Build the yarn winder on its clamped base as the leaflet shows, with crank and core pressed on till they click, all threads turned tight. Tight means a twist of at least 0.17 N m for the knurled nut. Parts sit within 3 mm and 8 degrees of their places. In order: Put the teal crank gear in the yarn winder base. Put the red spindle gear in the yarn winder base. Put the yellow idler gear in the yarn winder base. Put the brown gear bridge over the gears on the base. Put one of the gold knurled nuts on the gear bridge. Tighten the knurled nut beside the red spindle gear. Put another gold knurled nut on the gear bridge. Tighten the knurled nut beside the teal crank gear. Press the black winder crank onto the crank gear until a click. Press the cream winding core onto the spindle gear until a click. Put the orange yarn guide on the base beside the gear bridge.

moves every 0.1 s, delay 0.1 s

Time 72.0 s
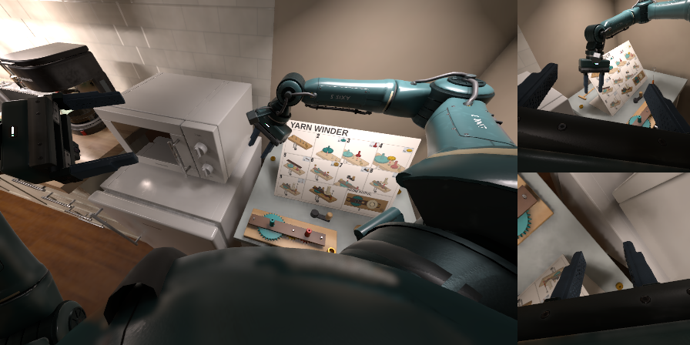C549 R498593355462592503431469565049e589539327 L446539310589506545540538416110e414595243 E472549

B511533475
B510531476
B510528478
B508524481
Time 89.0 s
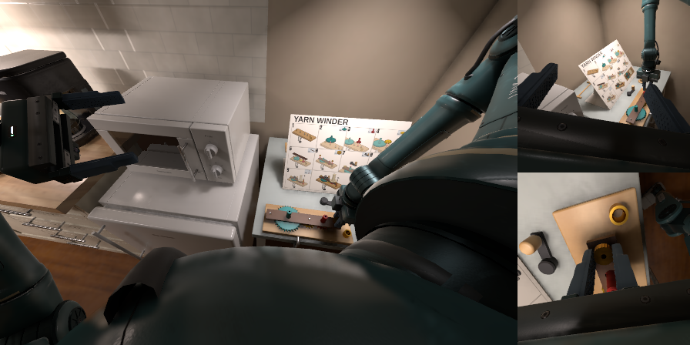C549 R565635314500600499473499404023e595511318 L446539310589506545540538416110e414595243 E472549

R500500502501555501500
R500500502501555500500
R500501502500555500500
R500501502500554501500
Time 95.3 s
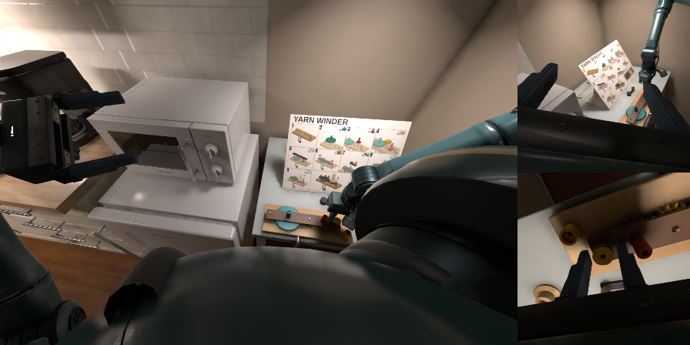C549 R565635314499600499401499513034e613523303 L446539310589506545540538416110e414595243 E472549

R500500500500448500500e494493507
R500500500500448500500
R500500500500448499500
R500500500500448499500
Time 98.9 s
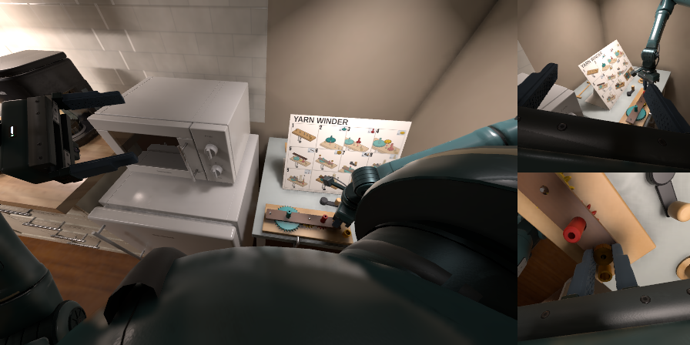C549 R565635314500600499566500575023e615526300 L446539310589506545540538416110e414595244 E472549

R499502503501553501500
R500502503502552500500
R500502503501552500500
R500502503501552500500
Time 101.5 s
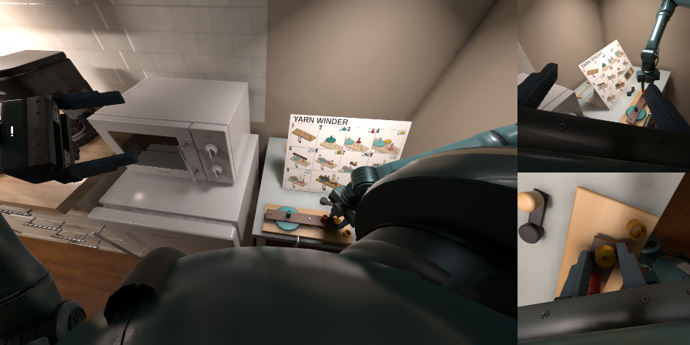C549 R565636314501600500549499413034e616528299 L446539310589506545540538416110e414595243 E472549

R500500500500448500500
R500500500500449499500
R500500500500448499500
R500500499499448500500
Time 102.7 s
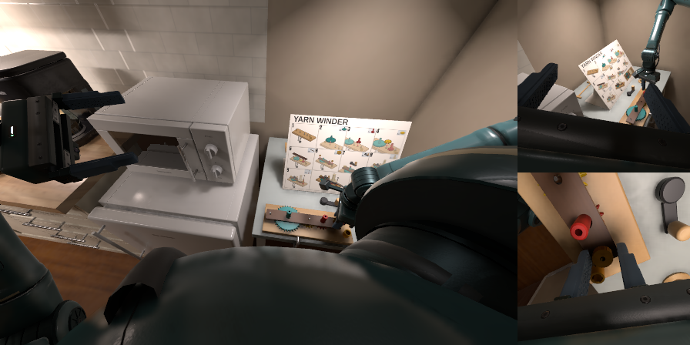C549 R565636314500600501530500595034e615526300 L446539310589506545540538416110e414595243 E472549

R500500500500448500500
R500500500499448500500
R500500500500448499500
R500499500500448499500
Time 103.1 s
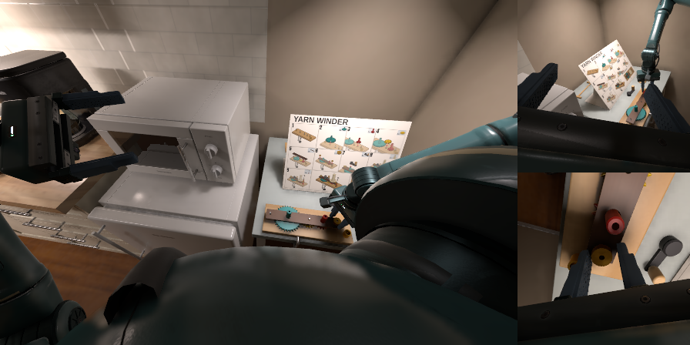C549 R565636314499600500455500589034e614525301 L446539310589506545540538416110e414595243 E472549

R500499500500448500500
R500500500500448500500
R500500500500448499500
R500500500500449499500e494495507
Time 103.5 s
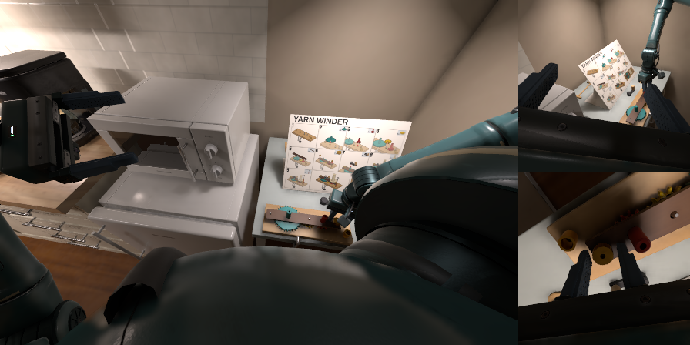C549 R565636314499600500405499531034e613523303 L446539310589506545540538416110e414595243 E472549

R500500500499448499500
R500500500499448499500
R500500500500448500500
R500500500500448500500
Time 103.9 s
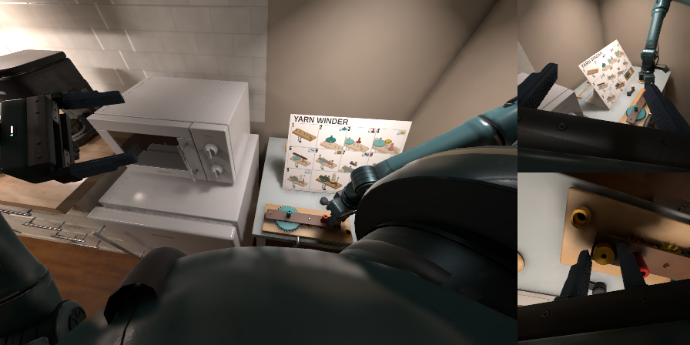C549 R565635314500600499410500456034e611521306 L446539310589506545540538416110e414595243 E472549

R500499500500448500500e485489514
R501499501500449499500e472480525
R501499501500449499500e453474536
R499500500500450500500e450478534
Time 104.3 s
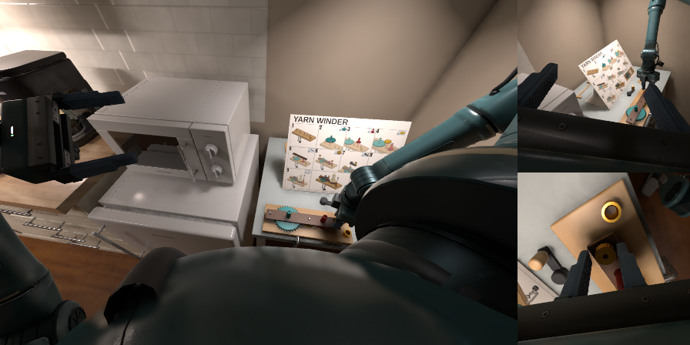C549 R565636314500600500466500406034e603516313 L446539310589506545540538416110e413595243 E472549

R498500499499459500500
R499500499499471500485
R501500500500486500500
R501500500500500500500
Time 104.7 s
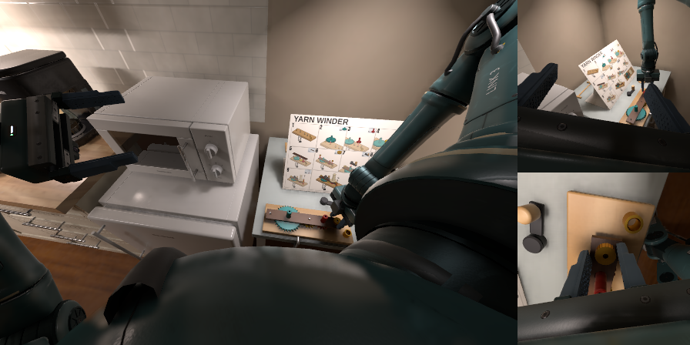C549 R565635314500600499527499404032e587509323 L446539310589506545540538416110e414595243 E472549

R500500502501511500500
R500500502501521500500
R500500502501535500493
R500500502501547500504
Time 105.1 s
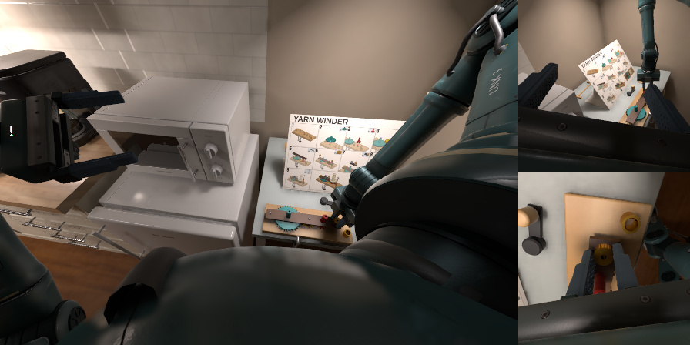C549 R565635314500600499516499401024e589509322 L446539310589506545540538416110e414595243 E472549

R500500502501552500500
R500500502501554501500
R500500502501554501500
R500501502501554500500
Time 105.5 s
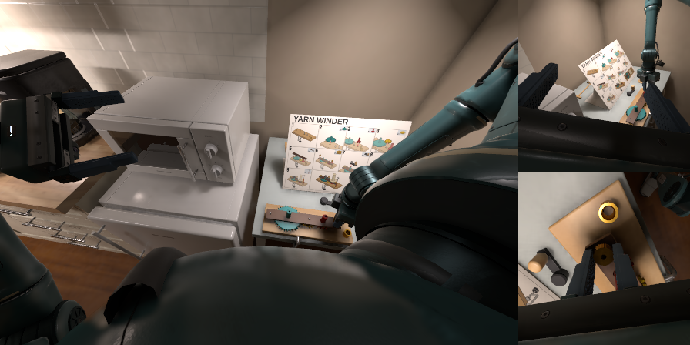C549 R565635314500600499447499415024e601514314 L446539310589506545540538416110e413595244 E472549

R500501502500553500500
R500501501500553501500
R500501501500554501504
R500501501500554501500
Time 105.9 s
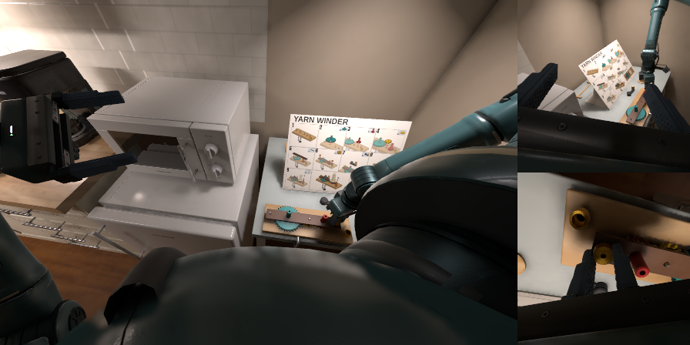C549 R565635314500600499403500477023e610520307 L446539310589506545540538416110e414595244 E472549

R500501500501552501500
R499501500501552501500
R499501501500552501500
R499501501500552501500
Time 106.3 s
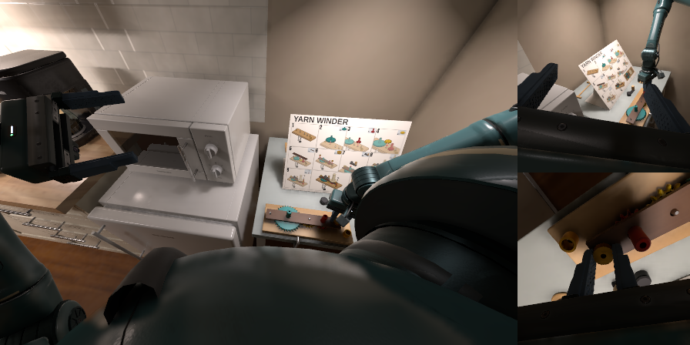C549 R565635314500600500415500552023e613523303 L446539310589506545540538416110e414595244 E472549

R499501501501552501500
R499501501501552501500
R498501501501552501500
R498501502501552501500
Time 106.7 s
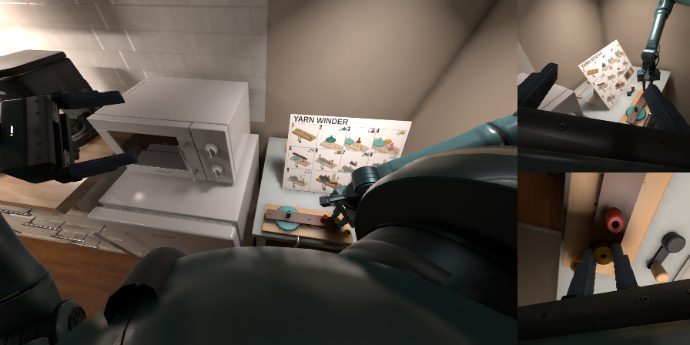C549 R566635314500600500477500597023e614525301 L446539310589506545540538416110e414595244 E472549

R498501502501552501500
R498501502501552501500
R498501502502552501500
R499501503502552501500
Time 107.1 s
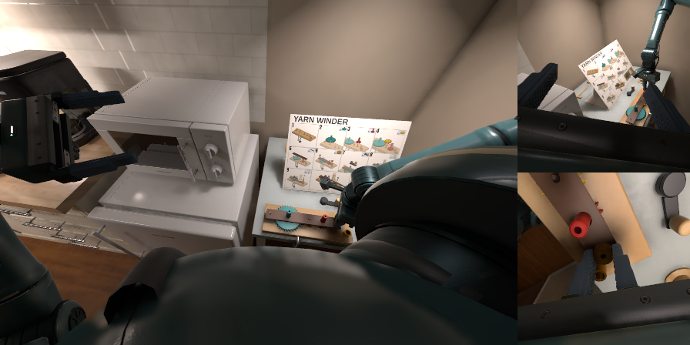C549 R566635314501600499551500586023e615526300 L446539310589506545540538416110e414595244 E472549

R499501503502552501500
R499501503501551501500
R499501503501551501500
R500501503501552500500
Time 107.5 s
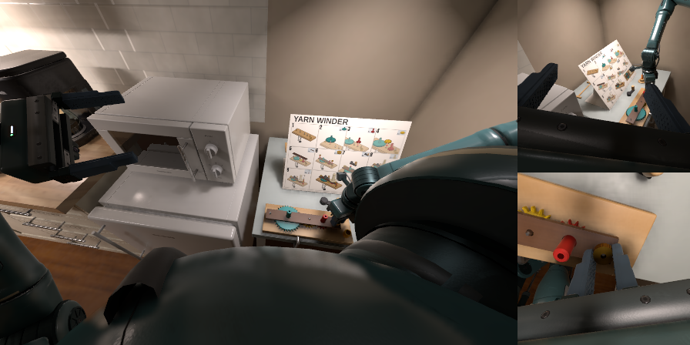C549 R565635314500600499597500525023e616527300 L446539310589506545540538416110e414595244 E472549

R500501503501553500500
R500501503501552500500
R500501503501552500500
R501501503501552500500
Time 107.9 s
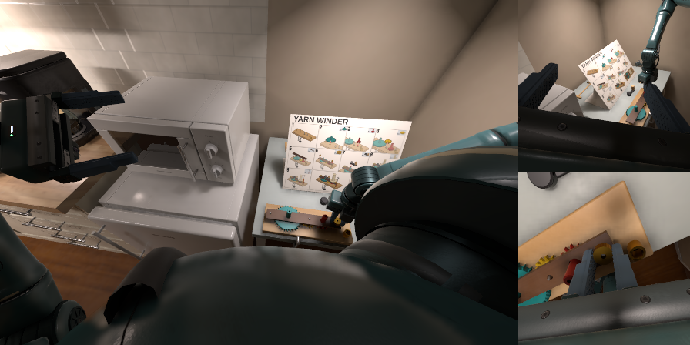C549 R565635314500600499587499450023e616528299 L446539310589506545540538416110e414595244 E472549

R501501503501552500500
R501501503501550500500
R501501502501541500500
R501501502501530500500
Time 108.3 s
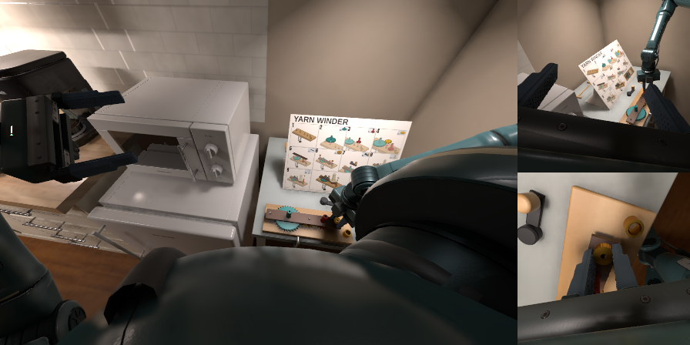C549 R565635314500600499528499404023e617528298 L446539310589506545540538416110e414595244 E472549

R501501502501516500500
hold
hold
R500500500500500500500
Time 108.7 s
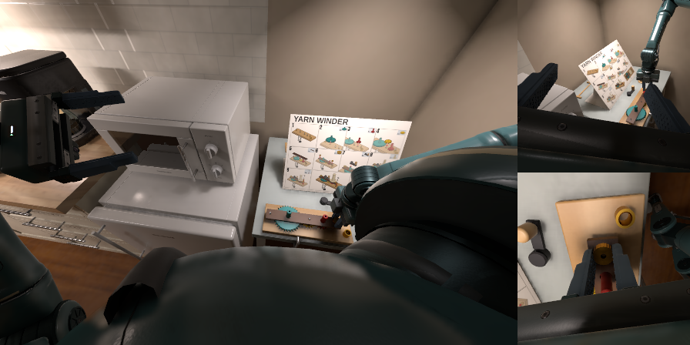C549 R565635314500600499500499400023e617528298 L446539310589506545540538416110e414595244 E472549

hold
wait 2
R501501501501489500511
R501501502501476500500
R501501501500463499500
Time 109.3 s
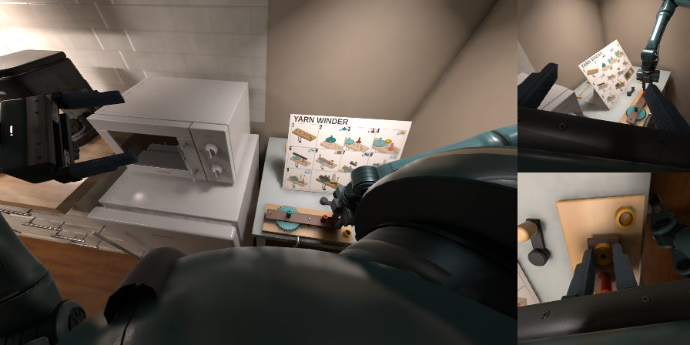C549 R565635314500600499506499400025e617528298 L446539310589506545540538416110e414595244 E472549

R500500500500454499500
R500500500500450500500
R500500500500448500500
R500500500500448500500
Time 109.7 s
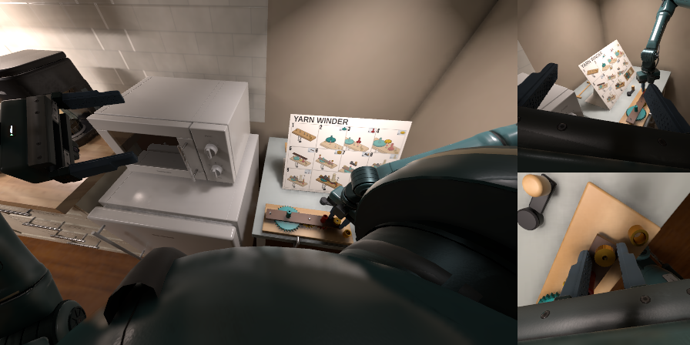C549 R565636314501600500564499423034e616528299 L446539310589506545540538416110e414595244 E472549

R500500500500448499500
R500500500500449499500
R499500500500448500500
R500500500500448500500
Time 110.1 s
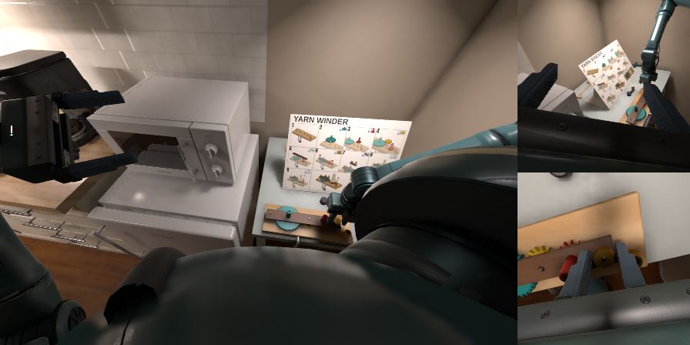C549 R565636314501600500600499490034e616528299 L446539310589506545540538416110e414595243 E472549

R500500500500448499500
R500500500500448499500
R500500500499448499500
R500500500499448500500
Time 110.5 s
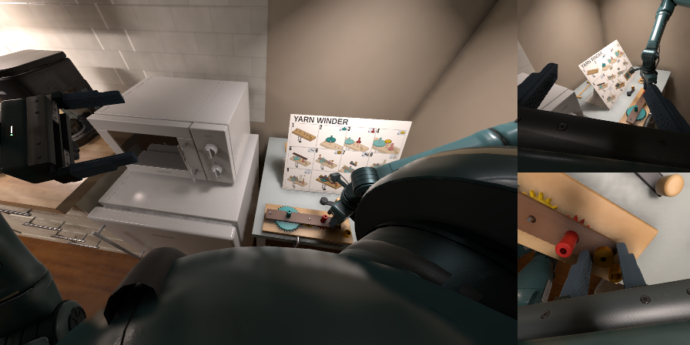C549 R565636314500600501578499563034e616527300 L446539310589506545540538416110e414595243 E472549

R500500500500448500500
R500500500500449500500
R500500500500448499500
R500500500500448499500
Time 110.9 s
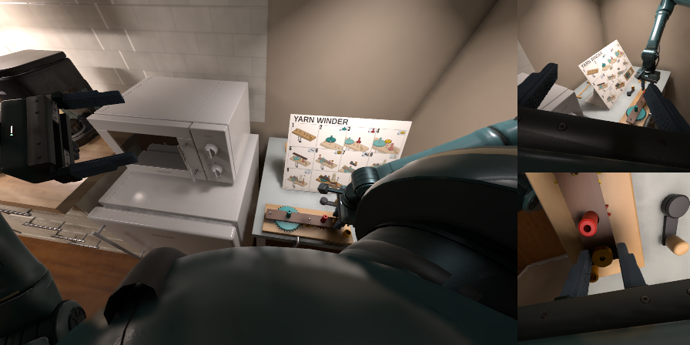C549 R565636314500600500511500599034e615526300 L446539310589506545540538416110e414595243 E472549

R500500500500448500500
R500500500500449500500
R500500500500449499500
R500500500500448499500
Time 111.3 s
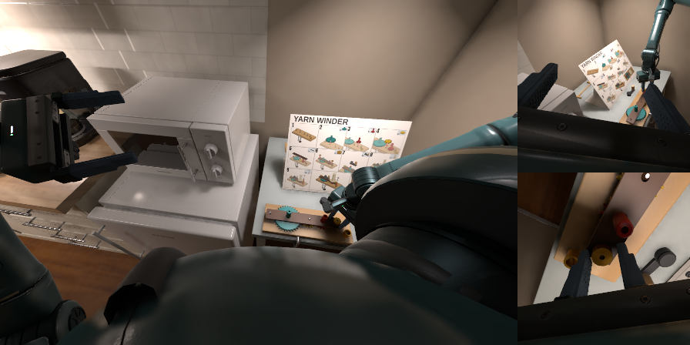C549 R565636314499600501439499579034e614525301 L446539310589506545540538416110e414595243 E472549

R500500500499448499500
R500500500499448499500
R500500500500448500500
R500500500500448500500
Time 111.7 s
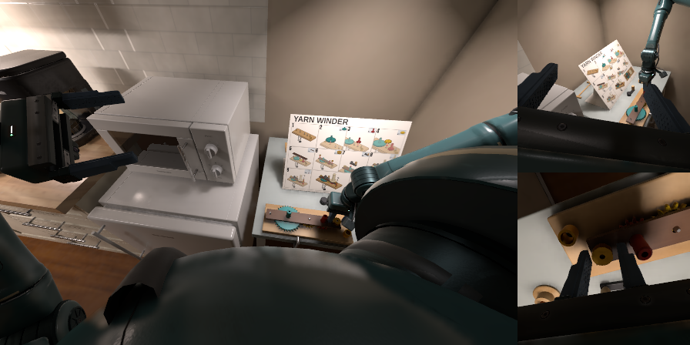C549 R565636314500600500401500514034e613524303 L446539310589506545540538416110e414595243 E472549

R500500500500448500500e493493508
R500500500500448499500
R500500500500448499500
R500500500500448500500
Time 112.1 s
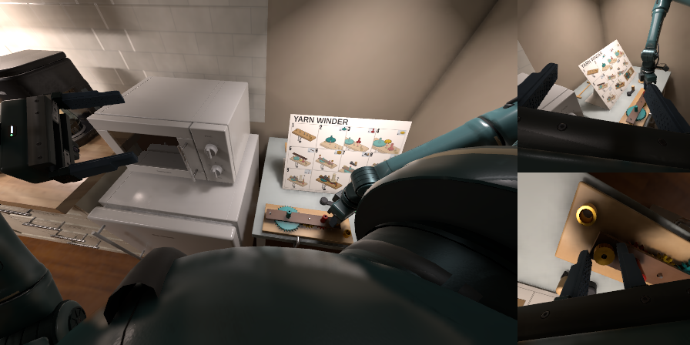C549 R565636314500600500420500440034e611522306 L446539310589506545540538416110e414595243 E472549

R501499501500448499500e478482521
R501499501500448499500e457473536
R499500500499450500500e444472541
R498500500499459500500e451481531
